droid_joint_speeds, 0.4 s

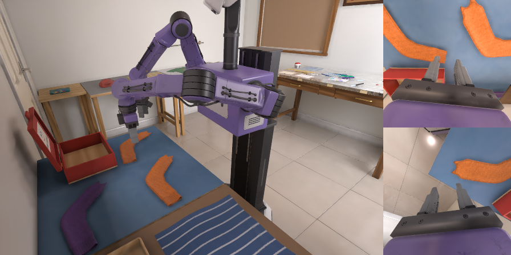R joints 160 -18 -26 131 51 -50 4, 371 -343 101, 1 1 -100, 65 76 2, 44. L joints 112 4 70 77 90 92 -145, 495 -60 119, -1 -2 -100, 8 100 -2, 37. Torso joints 608. Base. Camera 627 748 547, -40 -80 -45, -88 47 -4

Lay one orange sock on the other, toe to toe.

[0.06, 0.12, 0.37, 0.06, -0.21, 0.32, 0.90, 0.58, -0.22, -0.19, -0.07, -0.40, -0.01, -0.07, -0.22, 0.66, -0.001, 0.000, 0.000, 0.000]
